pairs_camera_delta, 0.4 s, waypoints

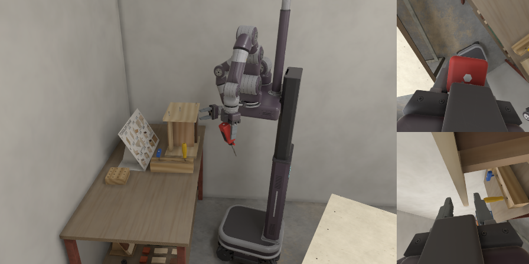R 22 -118 2135, -87 23 -44, 0 89 46, 46. L 150 11 1501, 0 89 45, -51 -39 77, 46. Base. Camera 1908, 0 -89 -45

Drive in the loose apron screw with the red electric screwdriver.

R: position x=-65 y=+15 z=-35 rotation rx=+0.4 ry=+0.3 rz=+0.4 | L: position x=-1 y=+0 z=-1 grip=-10 | base forward=+0 left=+0 turn_left=+0.0
